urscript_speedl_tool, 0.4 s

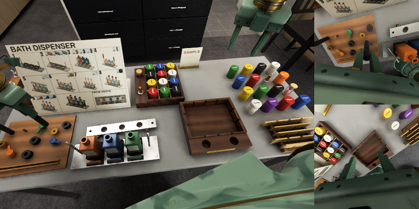R 264 276 402, -1 100 1, 92 1 -39, 59. L -405 397 243, -1 100 0, 95 1 -31, 17. Base. Head -22 55. Camera 586, 0 82 57, 100 0 0

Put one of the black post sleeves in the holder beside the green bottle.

speedl(in_tool([0.000, 0.000, 0.000, 0.00, 0.00, 0.00]), a=5) # right
rq_move(118) # right
speedl(in_tool([0.059, 0.257, -0.064, 0.01, -0.01, 0.79]), a=5) # left
rq_move(237) # left
set_base([0.000, 0.000, 0.000])
set_head([0.00, 0.00])
